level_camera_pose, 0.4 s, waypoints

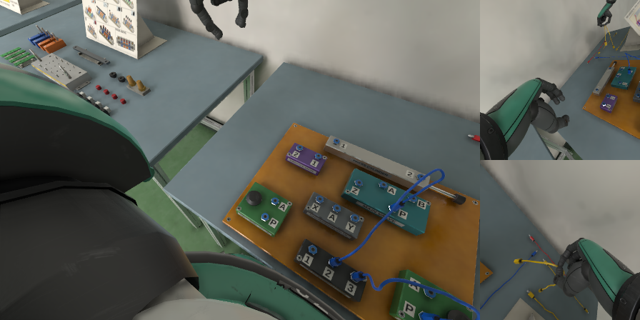R 665 246 188, 11 99 -6, 39 1 92, 0, tips 18 39 107, 19 53 108, 7 44 64, -10 42 57, -22 41 52. L -32 180 424, 30 95 -6, -89 25 -37, 31, tips 15 -24 124, 24 -70 125, 6 -70 125, -10 -40 66, -21 -39 60. Base. Head 35 52. Camera 1315, -5 83 55, 100 5 0
R666561297511599494539501592000t500500500i500500500m500500500r500500500l500500500 L492545356530595494411525463031t500500500i500500500m500500500r500500500l500500500 B500500500 E500500

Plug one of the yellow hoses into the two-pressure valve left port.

R656541299508600498521500598000t500504497i501497498m500500502r500499502l501499502 E499499
